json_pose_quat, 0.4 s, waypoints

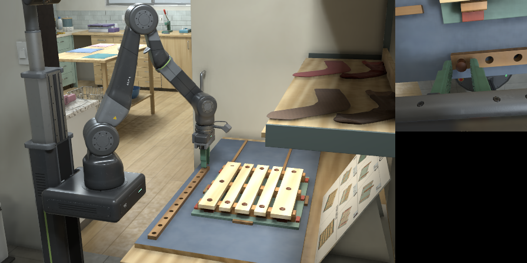R 399 157 47, 0 0 -100, -1 -100 0, 27. Base. Camera 858 -1387 685, -29 91 -30, 96 30 -2
{"arm": {"position": [0.399, 0.157, 0.047], "rotation": [0.002, 1.000, -0.003, -0.001], "gripper": 0.027}, "base": [0.000, 0.000, 0.000]}

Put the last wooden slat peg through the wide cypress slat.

{"arm": {"position": [0.399, 0.157, 0.049], "rotation": [0.001, 1.000, -0.005, -0.001], "gripper": 0.000}, "base": [0.000, 0.000, 0.001]}
